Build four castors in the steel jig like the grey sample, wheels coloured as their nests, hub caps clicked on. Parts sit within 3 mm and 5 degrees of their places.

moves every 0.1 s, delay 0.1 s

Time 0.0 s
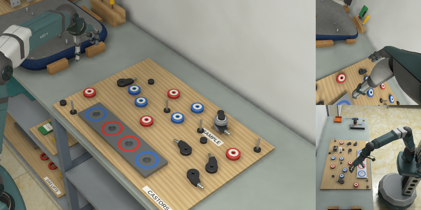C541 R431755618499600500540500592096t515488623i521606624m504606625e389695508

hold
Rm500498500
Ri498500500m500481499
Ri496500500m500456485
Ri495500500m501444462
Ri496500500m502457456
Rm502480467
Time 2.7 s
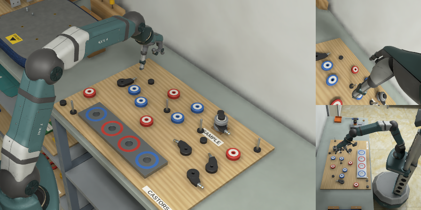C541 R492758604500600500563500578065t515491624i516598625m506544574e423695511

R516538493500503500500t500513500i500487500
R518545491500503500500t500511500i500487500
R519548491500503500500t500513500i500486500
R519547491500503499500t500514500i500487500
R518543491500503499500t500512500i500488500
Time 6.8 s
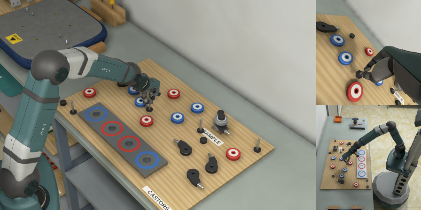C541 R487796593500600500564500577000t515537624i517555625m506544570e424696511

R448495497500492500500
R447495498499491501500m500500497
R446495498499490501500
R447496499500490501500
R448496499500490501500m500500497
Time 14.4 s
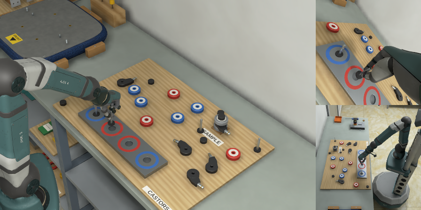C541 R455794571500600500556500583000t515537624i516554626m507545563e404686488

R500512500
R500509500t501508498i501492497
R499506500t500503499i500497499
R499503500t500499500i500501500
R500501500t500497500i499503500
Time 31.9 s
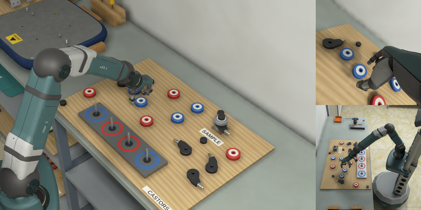C541 R480802608488599511573501568040t515509624i515584626m506544574e426701520

hold
hold
hold
R500505500
R500511500
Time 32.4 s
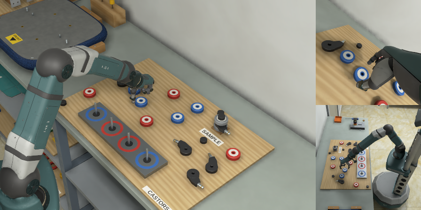C541 R480802609489599512573500568040t515509624i515584626m506544574e426701521

R500514500
R500513500t500506500i500496500
R500509499
R500506499
Rt500504500i500495500
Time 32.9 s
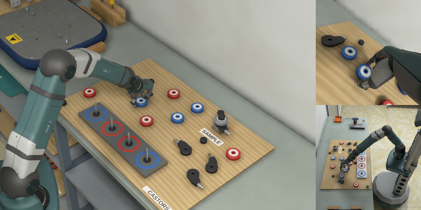C541 R480808609489599512573500568034t515513624i515581626m506544574e428703523

Rt500503500i500495500
Rt500503500i500495500
Rt500503500i500494500
R499499500t500504500i500497500
R494493498t500506500i500493499
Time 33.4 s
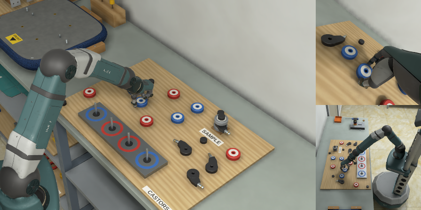C541 R480809609489599512573500568028t515516624i515575626m506544574e428703523

R488486494500499500500t501514498i501486497m500500497
R476480489500497500500t501520496i502480495
R466477484500496500500m500500497
R459474481500495500500t501521495i502479495m500500497
R456473480500495500500m500500497
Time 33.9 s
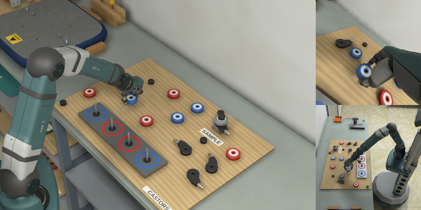C541 R469800604488599512570499571026t515518624i515574625m507544571e422697516

R455473481500494501500i503479495m500500497
R455475481499494501500
R455480481499493501500m500500497
R458487482499493500500
R467498486500495500500
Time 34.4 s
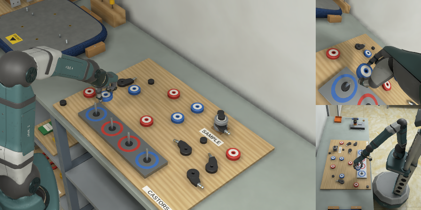C541 R445788592487599511561499579026t515518624i516574625m507544566e406687496

R478506492500497501500m500500497
R488507497
hold
hold
hold
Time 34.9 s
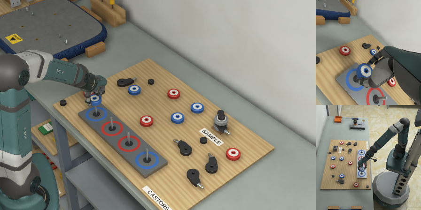C541 R439789590486598510559500581026t515518624i516574625m507544563e404687493

R500502500
R500505500
R501508500
R500510500
R500515500
R500520500
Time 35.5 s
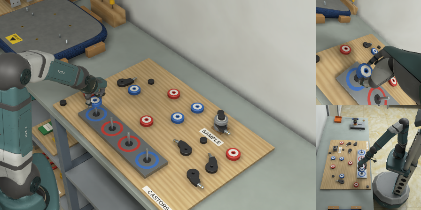C541 R439792590486598510559500581026t515518624i516574625m507544563e405687495

R500524500
R500523500
R500517500
R500510500t502515498i501484497m500501500
R500506499t500505499i500495499
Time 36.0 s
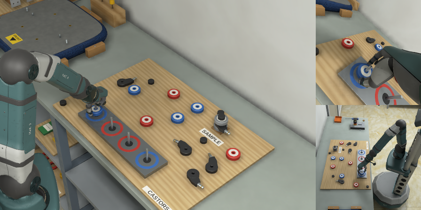C541 R439804590486598510559500581026t515518624i516574625m507544563e408689503

Rt500499500i500501500m500499500
R501501500t500497500i501503500m500499500
Rt500495500i501505500
R500500500t500492500i500509500m500500505
Rt500494500i499507500m500499507
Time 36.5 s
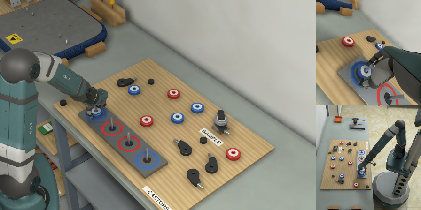C541 R439805590486598510559500581031t515515624i516577626m507544563e409689504

Rt500497500m500499507
R500499500t501499500m500500506
R500491500m500501504
R500480500m500501503
R499469502500499500500
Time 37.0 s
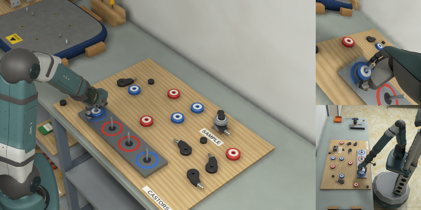C541 R439804590486598510559500581039t515509624i515584626m507543572e408689503

R498464507
R495474519500497500500
R491489530500495500500m500500501
R488507541499494500500
R485517548500493500500
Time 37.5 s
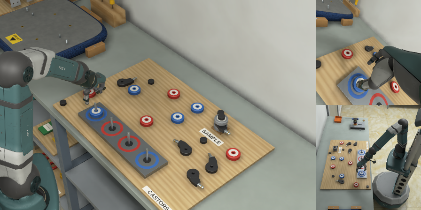C541 R437791597486599510556500583040t516509624i515584626m507544574e406688499

R485522550500494500500
R485523547501494500500
R488519537501496500500
R491514525501497500500
R495508513
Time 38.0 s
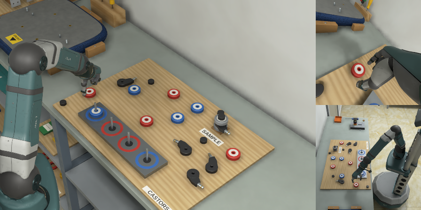C541 R430801621485599507546501589040t516509624i515584626m507544574e410698522

hold
hold
hold
R500505499
R500511499
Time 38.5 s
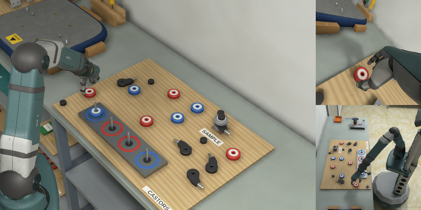C541 R429802623485599508545500589040t516509624i515584626m507544574e410698524

R500514499
R500512500t499505500i500495500
R500509499
R500506499
Rt500504500i500495500
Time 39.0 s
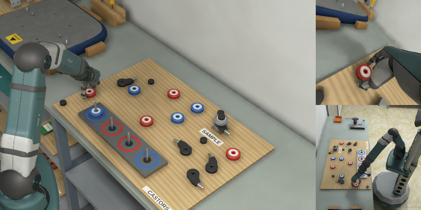C541 R429808623485599508546500589034t515513624i515580626m507544574e410700527

Ri500495500
R500500500t500503500i500494500
Rt500504500i500494500
R501499499t500502500i500497500
R503492495500501500500t501510499i501490498m500500498
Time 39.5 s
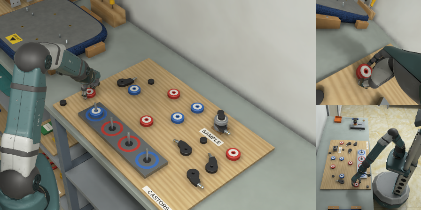C541 R429809623485599508546500589029t515516624i515574626m507544574e410700527

R505484488500502500500t501518497i502483496m500500497
R511475477500504500500t502520496i503481495m500500497
R516470467500505500500t502522496i503480495m500500497
R519467461500506500500m500500497
R520467458500507500500i502480495m500500497
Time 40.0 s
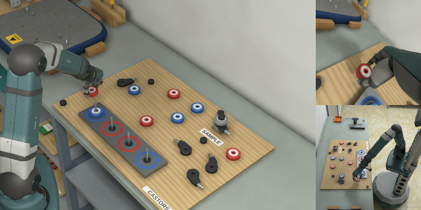C541 R434798612485599509551500586026t515517624i516573625m507544571e410694516

R522471455499508500500m500500497
R523477453499508500500
R525487451499509500500m500500497
R526495449500511500500
R526499449500511500500m500500497
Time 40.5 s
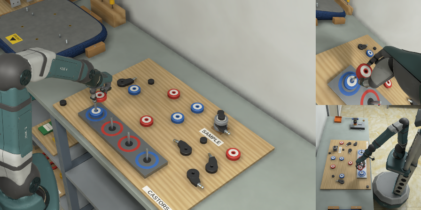C541 R447787586487598512565500576026t515517624i516573625m507544566e404686491

R524501453499511500500
R519506464499508500500
R514510476499505500500m500501498
R508508488
R504503495499501500500
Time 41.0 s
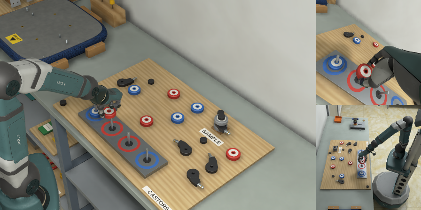C541 R455789571489599513574500567027t515517624i516573625m507545563e401685484

hold
hold
hold
hold
R501502500
R502505501
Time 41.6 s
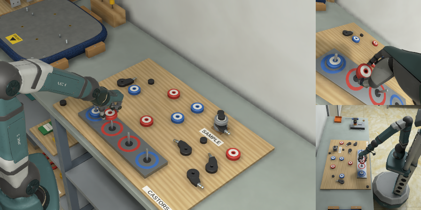C541 R455789570488599512574500567027t515517624i516573625m507545563e401685484

R502508501
R501510501
R500515500
R500521500
R500523500
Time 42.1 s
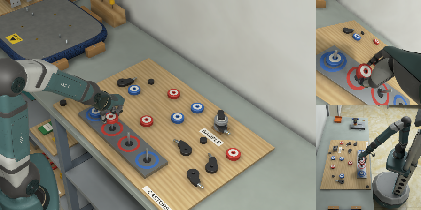C541 R456795571489599512574500567027t515517624i516573625m507545563e404686487

R500522500
R500517499
R500511500t501516497i501485497
R500506500t500505499i500495499
R500503500t500499500i500501500
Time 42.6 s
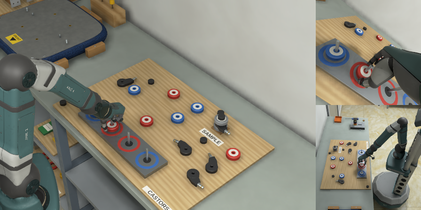C541 R456804571489599512574500567027t515517624i515573625m507545563e409687494

Rt500497500i501503500
Rt500495500i501505500
Rt500492500i500510500m500499505
Rt500495500i500508500m500499506
Rt500498500i499505500m500500506
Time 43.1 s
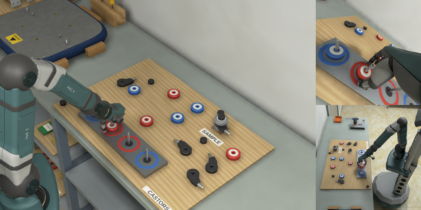C541 R456805571489599512574500567038t515510624i516581625m507544565e409687495

R500498500m500500506
R500490500m500500506
R501480500
R503468500
R506462502500501500500
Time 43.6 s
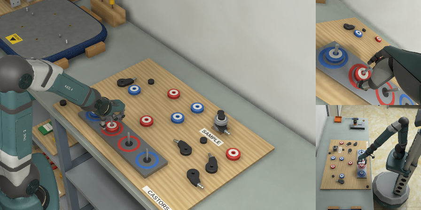C541 R456799571489599512574500567039t515510624i515584625m507544574e407687492

R517468506500503500500
R529482511500505500500
R540502515500506500500
R544518516500506500500
R545527515500505499500
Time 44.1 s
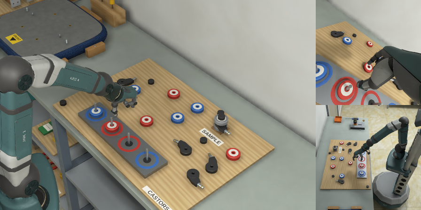C541 R469790576489599513579500562039t515510624i515584625m507544574e407687491

R543529514500504499500
R534525511500504499500
R523519507
R511510502
R504503500
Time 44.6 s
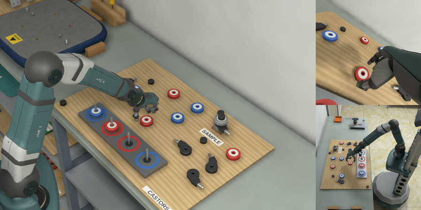C541 R486802582490599513582501557039t515510624i515584625m507544574e423693506

hold
hold
R500505499
R500511499
R501514500
R501513500t500505500i500495500
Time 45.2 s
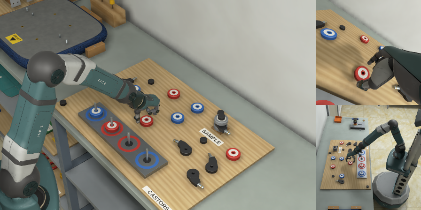C541 R486805582491599514582500557039t515510624i515584625m507544574e424694508

R500509500
R500505500i500495500
R500503500t500504500i500495500
Ri500495500
Rt500503500i500495500
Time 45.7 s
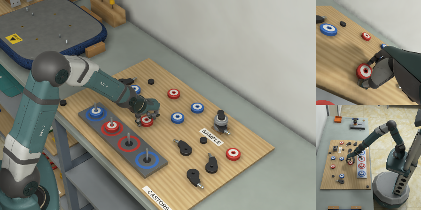C541 R486809582491599514582500557032t515515624i515578625m507544574e426696510

Rt500504500i500494500
R499498499
R497492495500501500500t501511498i502489498m500500498
R495484489t502519497i503483496m500500497
R490475478500502500500t502520496i503481495
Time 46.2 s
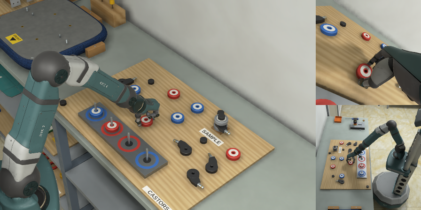C541 R486808582491599514583500556028t515516625i515574626m507544574e426695509

R484469467500503500500t502522496i502480495m500500497
R481465461500504500500m500500497
R481465459500504500500m500500497
R480472458499504500500m500500497
R481482460499504501500
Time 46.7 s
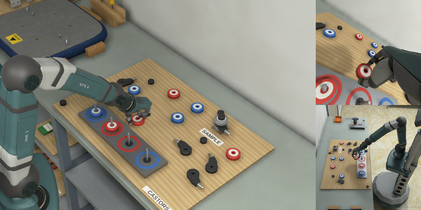C541 R478792565492598515586499552026t515517624i515573625m507544569e410687491

R485495468499503501500m500500497
R491505479499502500500
R496507490500501500500m500500497
R499503496
hold
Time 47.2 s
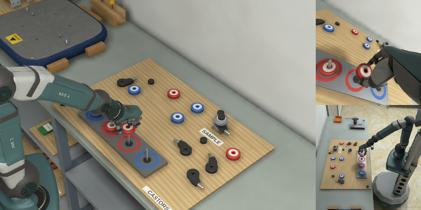C541 R472789552492599515588499548026t515517624i515573625m507544565e399685480

Rm500501499
hold
R501502500
R501505500
R501508500
R501510500
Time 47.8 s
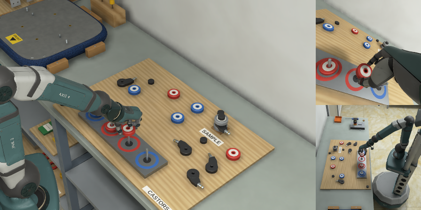C541 R472791551492599515588500547027t515517624i515573625m507545563e400685481

R500515500
R500520500
R500523500
R500522500
R500517500
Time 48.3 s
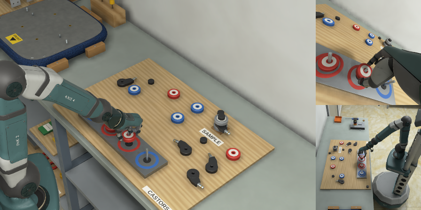C541 R472799551492599515588500547027t515517624i515573625m507545563e405686486

R500511499500500500500t502516497i502485497
R500506499t500506499i500495499
R500504500t500499500i500501500
R500502500t500497500i500503500
Rt500495500i500505500
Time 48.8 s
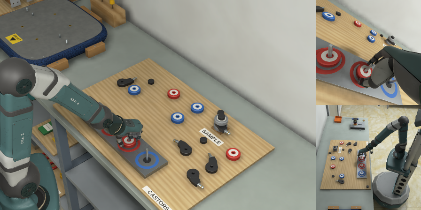C541 R472805551492599515588500547029t515516624i515574625m507545563e409687489

Rt500492500i500510500m500499505
Rt500495500i500508500m500498507
Rt500498500i500504500m500498508
R500498500t500499500i500501500m500500506
R500491500m499501504
